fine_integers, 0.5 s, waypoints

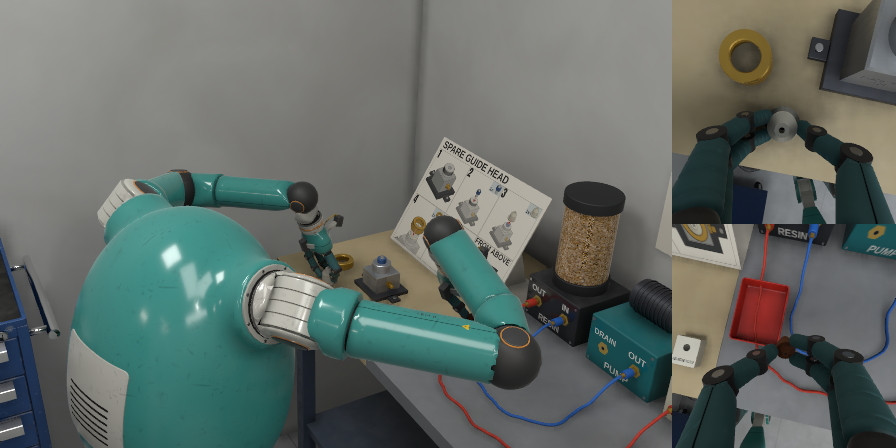R 450 -269 992, 42 -2 -91, -4 -100 1, 11, tips 0 -15 145, 12 14 146, -12 13 146. L 493 173 883, 31 -4 -95, -14 -99 -1, 24, tips 0 20 145, 12 -20 146, -12 -20 146. Base. Camera -679 -1024 1868, 63 63 -45, 71 -70 1
44985,-26943,99204,30516,-512,6803,1124,0,-1503,14492,1151,1387,14587,-1152,1275,14588,49272,17257,88284,30752,-2250,4987,2372,0,2035,14461,1152,-2045,14607,-1151,-2050,14567,0,0,0

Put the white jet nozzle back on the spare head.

45009,-26932,99245,30513,-511,6810,0,0,199,13769,1151,-208,13887,-1152,157,14169,49830,15487,92891,30730,-2255,4980,839,0,948,14069,1152,-1080,14312,-1152,-1234,14379,-20,-9,1
